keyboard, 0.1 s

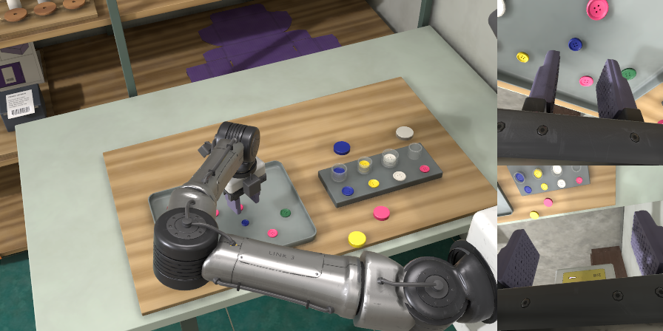R 343 664 1155, 0 100 0, 95 0 32, 94. L -66 1042 928, 0 100 0, 79 0 62, 39. Base. Camera 1949, -4 71 70, 100 5 0

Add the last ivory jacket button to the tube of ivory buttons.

L> a20 f2 s9 q1
